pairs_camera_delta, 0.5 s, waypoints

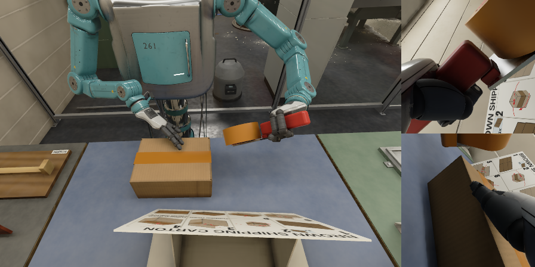R -142 34 742, 11 87 49, 76 24 -60, 31, tips 55 104 75, 26 144 97, 4 154 101. L 214 31 494, -4 92 -39, 77 28 58, 0, tips 39 -72 96, 20 -36 77, 5 -34 75. Base. Camera 616, -2 -70 -71

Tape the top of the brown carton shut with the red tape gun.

R: position x=-2 y=+5 z=+6 rotation rx=+1.5 ry=-1.7 rz=+1.6 grip=-15 thumb thumb_x=+0 thumb_y=+0 thumb_z=+0 index index_x=+3 index_y=-10 index_z=+10 middle middle_x=+0 middle_y=-2 middle_z=+2 | L: position x=+31 y=+23 z=+72 rotation rx=+26.1 ry=-15.6 rz=-14.0 thumb thumb_x=-2 thumb_y=-13 thumb_z=-12 index index_x=+0 index_y=+2 index_z=-6 middle middle_x=+0 middle_y=-2 middle_z=-6 | base forward=+0 left=+0 turn_left=+0.0
